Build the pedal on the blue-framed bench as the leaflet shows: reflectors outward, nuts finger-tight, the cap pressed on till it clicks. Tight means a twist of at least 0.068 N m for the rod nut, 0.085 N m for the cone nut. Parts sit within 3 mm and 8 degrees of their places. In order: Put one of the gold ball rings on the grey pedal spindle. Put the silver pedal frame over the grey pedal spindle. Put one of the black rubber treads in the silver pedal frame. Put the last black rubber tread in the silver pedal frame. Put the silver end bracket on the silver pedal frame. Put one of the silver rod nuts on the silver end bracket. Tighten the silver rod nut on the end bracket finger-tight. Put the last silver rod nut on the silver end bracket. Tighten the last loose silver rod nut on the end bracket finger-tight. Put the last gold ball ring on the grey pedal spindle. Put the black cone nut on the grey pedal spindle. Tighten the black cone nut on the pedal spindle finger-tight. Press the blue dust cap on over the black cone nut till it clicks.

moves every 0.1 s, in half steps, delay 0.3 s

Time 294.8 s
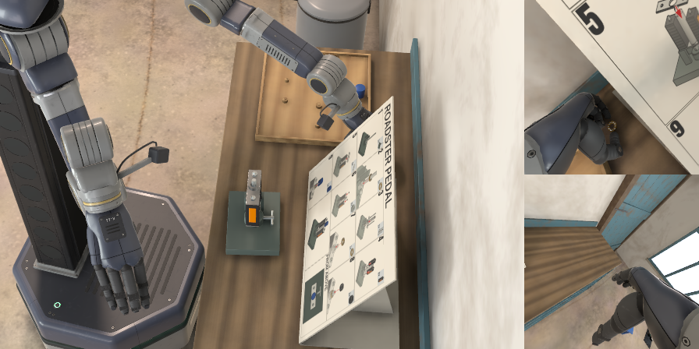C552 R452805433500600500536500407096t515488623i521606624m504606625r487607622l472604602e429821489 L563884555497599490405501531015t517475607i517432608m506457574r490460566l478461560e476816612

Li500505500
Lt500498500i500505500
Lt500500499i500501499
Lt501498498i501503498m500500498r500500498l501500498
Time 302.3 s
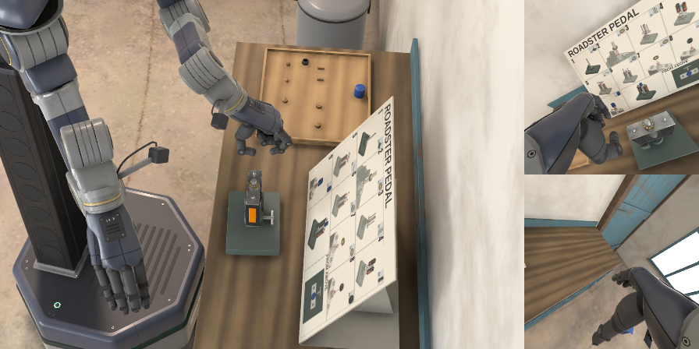C552 R452805433500600500536500407096t515488623i521606624m504606625r487607622l472604602e429821489 L506845531500599487401499490014t517474606i517432608m506457574r490459565l479461559e459825607

L521526595502484500500
L521524595502484500500
L521524595502484500500
L521526595502484500500
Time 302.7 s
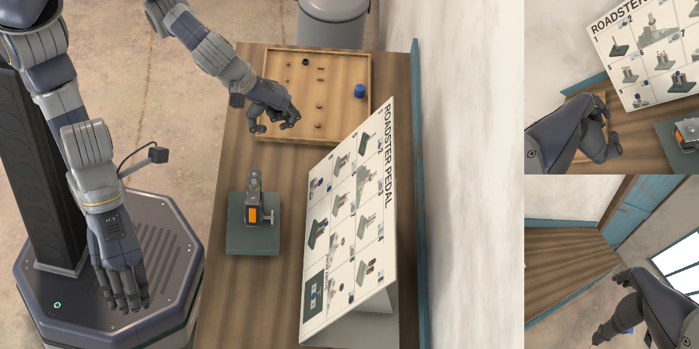C552 R452805433500600500536500407096t515488623i521606624m504606625r487607622l472604602e429821489 L511850549501599488402499479014t517473606i517432608m506457574r490460566l479461559e451829616

L523524593504484500500
L523524593504484500500
L521524593502484500500
L521524595502484500500
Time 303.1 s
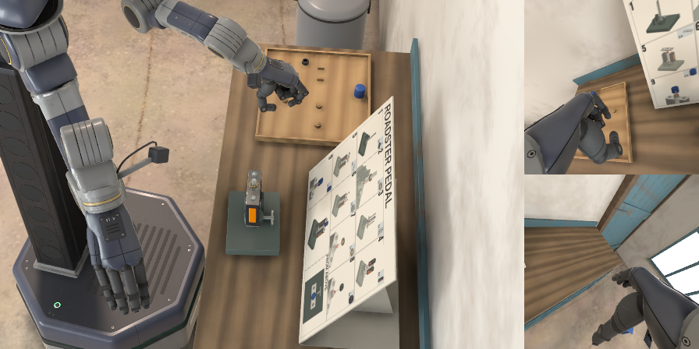C552 R452805433500600500536500407096t515488623i521606624m504606625r487607622l472604602e429821489 L516856571502599489405499467014t517473606i517432608m506457574r490460566l479461559e438831622

L521524595502484500500
L521526593502482500500
L521526593502482500500
L521526595502484500500
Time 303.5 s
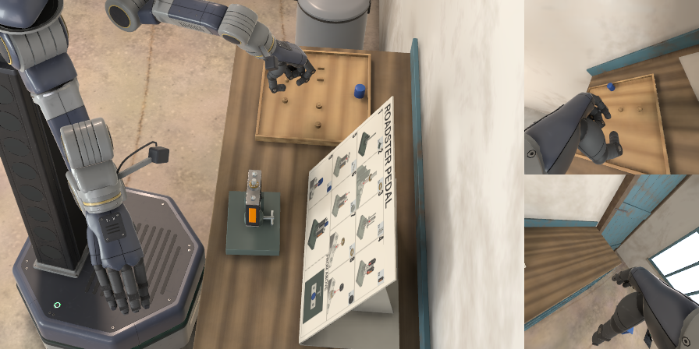C552 R452805433500600500536500407096t515488623i521606624m504606625r487607622l472604602e429821489 L521861591503600492410499456014t517473606i517432608m506457574r490460566l479461559e430831623

L521526593502484500500
L521528591502484500500
L518532581502486498500
L511538553502492498500
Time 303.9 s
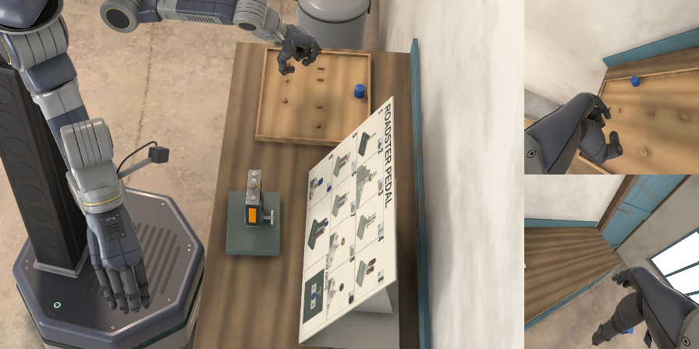C552 R452805433500600500536500407096t515488623i521606624m504606625r487607622l472604602e429821489 L527867612504600493417499445014t517473606i517432608m506457574r490460566l479461559e427831622

L504536528500496500500
L501520510
hold
hold
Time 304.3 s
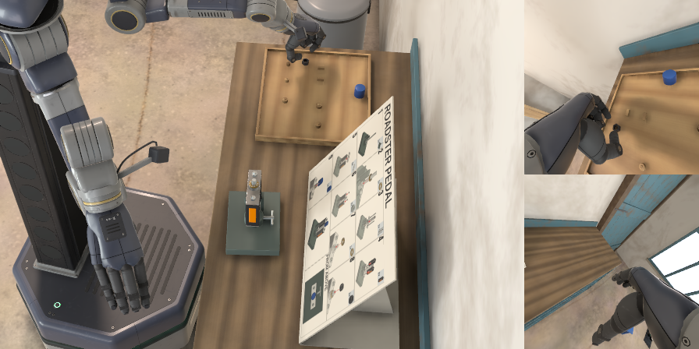C552 R452805433500600500536500407096t515488623i521606624m504606625r487607622l472604602e429821489 L531876629504600494422500437014t517473606i517432608m506457574r490460566l479461559e429831621

hold
hold
hold
hold
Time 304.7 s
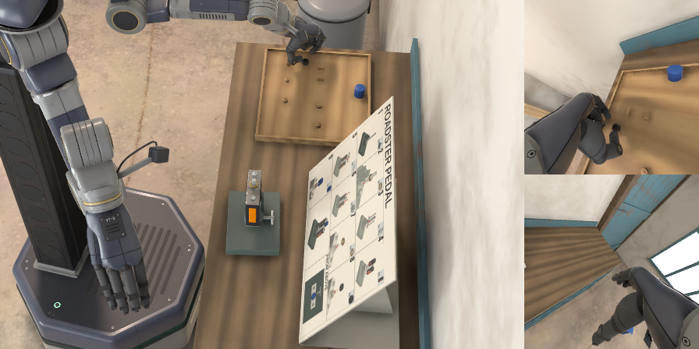C552 R452805433500600500536500407096t515488623i521606624m504606625r487607622l472604602e429821489 L531878630504600494423500436014t517473606i517432608m506457574r490460566l479461559e429831621

hold
L500508502502498500500
L500518502502496500500
L498520500500496500500
L498516502
L498510502
hold
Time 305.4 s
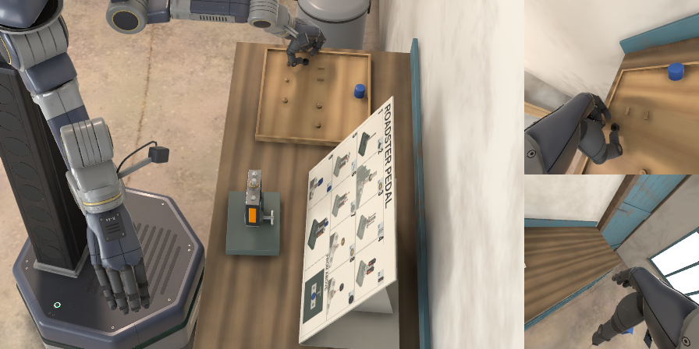C552 R452805433500600500536500407096t515488623i521606624m504606625r487607622l472604602e429821489 L531880630504600495424500435014t517473606i517432608m506457574r490460566l479461559e429831621

hold
hold
hold
hold
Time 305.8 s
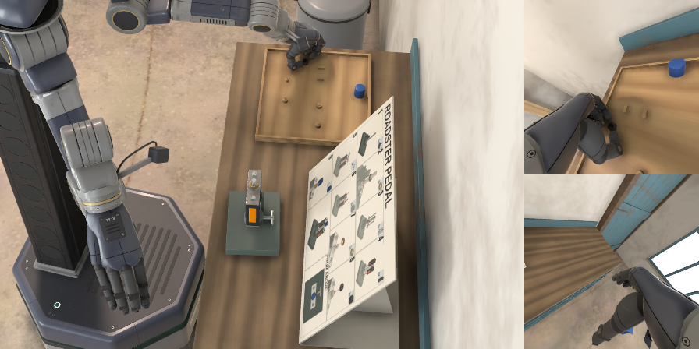C552 R452805433500600500536500407096t515488623i521606624m504606625r487607622l472604602e429821489 L531882630505600495424500435013t517473606i517433607m506457574r490460566l479461559e429831621

L498502502i500501500
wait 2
Lt500496500i500504501
Lt500495500i500505501
hold
Li501506500
Lt500498500i501506500
Li501506500
Lt500501499i500502499
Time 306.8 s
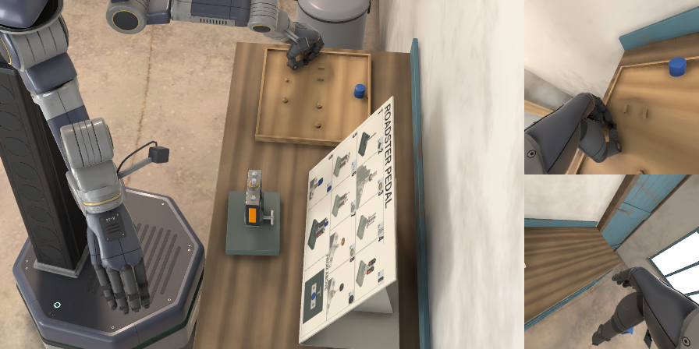C552 R452805433500600500536500407096t515488623i521606624m504606625r487607622l472604602e429821489 L531882630504600495424500434007t517469607i518438608m506457574r490460566l479461559e429831621

Lt501497498i501504497m500500498r500500498l500499499
Lt501492496i501507495m500500497r500500497l501500497
Lt501491496i501507495m500500497r500500497l501499497
Lt501491496i502510495m500500497r500500497
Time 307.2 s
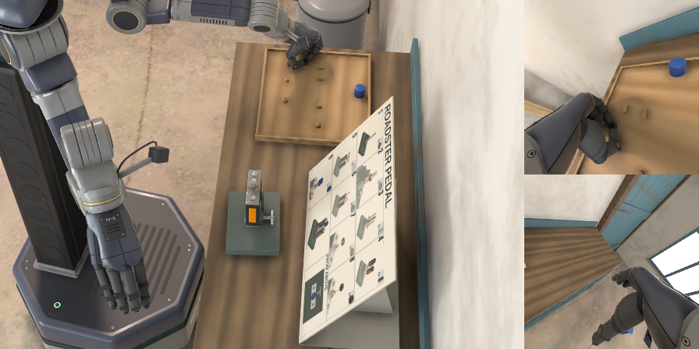C552 R452805433500600500536500407096t515488623i521606624m504606625r487607622l472604602e429821489 L531882630504600495424500434005t517469607i518442609m506457574r490460566l479461559e429831621

Lm500500497r500500497l501500498
L498494502m500500497r500500497l500500498
L498474500m500500497r500500497l500500498
L498458500
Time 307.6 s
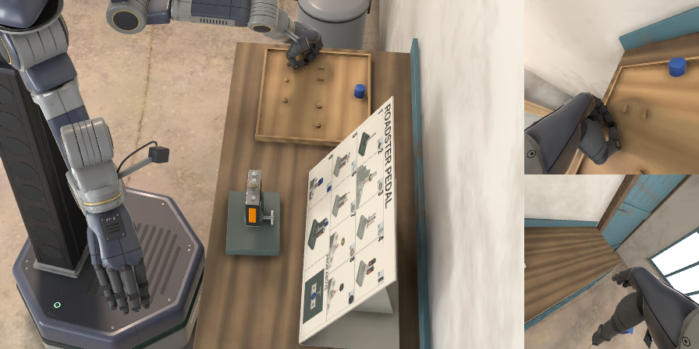C552 R452805433500600500536500407096t515488623i521606624m504606625r487607622l472604602e429821489 L531882630504600495424500434003t518467606i518441608m506457571r490460563l479460556e429831621

L498470502m500500497r500499497l500499498
L498488502
L500498502
Lm500499498r500499498l500499498
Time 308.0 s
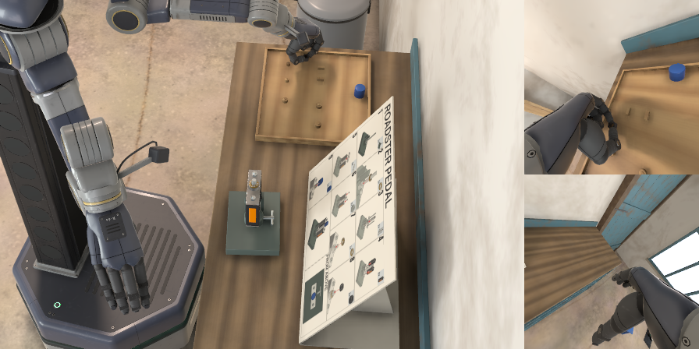C552 R452805433500600500536500407096t515488623i521606624m504606625r487607622l472604602e429821489 L531876630505600495424500435003t518467606i519442608m506457567r490460559l479460554e429831621

L498498496
L490490472
L483480443m500499499r499498499
L478474423
